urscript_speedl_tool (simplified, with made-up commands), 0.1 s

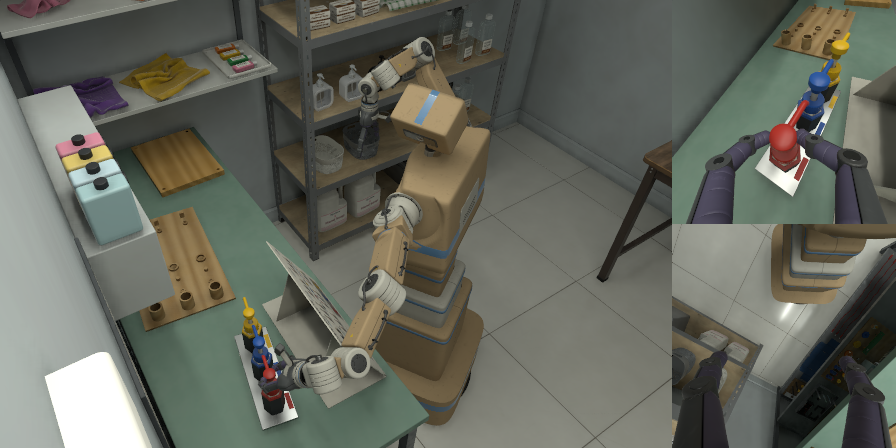R 111 1162 1685, 0 100 0, -46 0 -89, 126, tips 0 -74 146, 0 74 147. L -172 1233 776, -60 68 44, 59 0 81, 24, tips 0 20 145, 0 -21 146. Base. Camera 1400, 0 68 73, 100 1 0

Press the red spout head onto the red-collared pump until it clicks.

right: speedl(in_tool([0.000, -0.005, 0.000, 0.00, 0.00, 0.00]), a=5)
right: rq_move(0)
right: set_thumb([0.000, 0.000, 0.000])
right: set_index([0.000, 0.000, 0.000])
left: speedl(in_tool([0.003, 0.002, -0.004, 0.00, 0.00, 0.00]), a=5)
left: rq_move(204)
left: set_thumb([0.000, 0.063, 0.017])
left: set_index([0.000, -0.082, 0.021])
set_base([0.000, 0.000, 0.00])
